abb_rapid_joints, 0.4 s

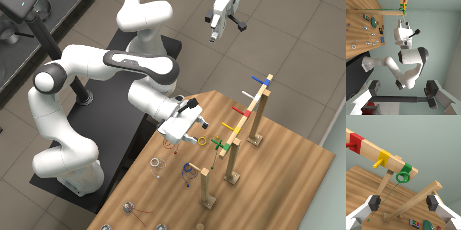R joints -49 -52 76 120 141 -18 -119, 527 -124 1256, 98 -16 -14, -7 -86 51, 80. L joints 53 -61 -55 148 48 63 -187, 421 270 1256, 0 -100 0, 3 0 100, 80. Camera 710 -537 2485, -22 33 -92, 91 40 -7
T_ROB_R: MoveAbsJ [-49.1,-51.8,76.0,119.7,141.2,-18.3,-119.4], vmax, fine, tool0;
T_ROB_R: g_MoveTo 80.0;
T_ROB_L: MoveAbsJ [53.5,-61.2,-54.7,147.9,47.9,62.8,-187.2], vmax, fine, tool0;
T_ROB_L: g_MoveTo 80.0;

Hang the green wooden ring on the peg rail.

T_ROB_R: MoveAbsJ [-42.1,-52.2,73.2,122.5,140.8,-22.0,-119.3], vmax, fine, tool0;
T_ROB_L: MoveAbsJ [53.4,-61.2,-54.6,148.0,48.0,62.7,-187.2], vmax, fine, tool0;
